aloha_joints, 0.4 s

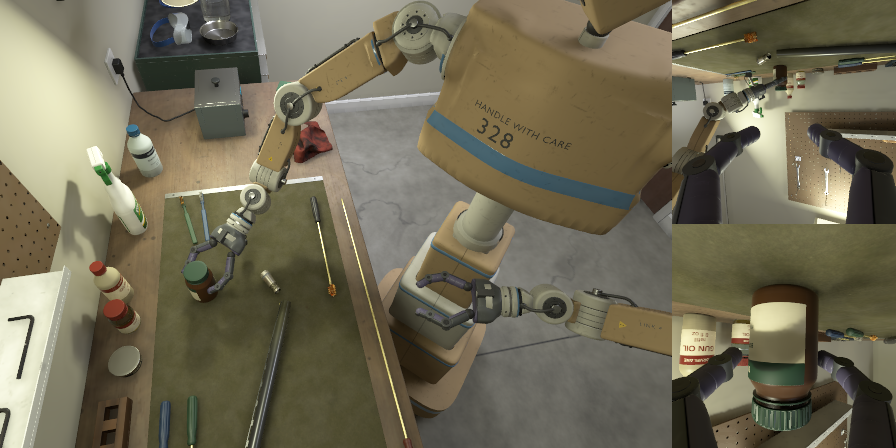R joints 42 48 -109 49 38 -8 11, 537 -503 62, 91 -2 -41, 2 100 0, 70, tips 0 -49 146, 0 38 147. L joints 57 30 -122 108 34 -14 -40, 337 -32 187, 41 -88 -26, 91 42 0, 46, tips 0 31 146, 0 -31 147. Torso joints 719. Camera 744 -20 918, -51 -29 -81, -55 83 5
[0.997, 0.522, -2.134, 1.890, 0.591, -0.250, -0.694, 0.36, 0.000, 0.031, 0.146, 0.000, -0.031, 0.147, 0.733, 0.830, -1.902, 0.848, 0.655, -0.144, 0.191, 0.56, 0.000, -0.049, 0.146, 0.000, 0.038, 0.147, 0.719]

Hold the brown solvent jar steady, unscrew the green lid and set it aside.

[0.997, 0.522, -2.134, 1.890, 0.591, -0.251, -0.694, 0.36, 0.000, 0.031, 0.146, 0.000, -0.032, 0.147, 0.732, 0.830, -1.902, 0.847, 0.655, -0.144, 0.191, 0.32, 0.000, -0.013, 0.139, 0.000, -0.008, 0.129, 0.719]
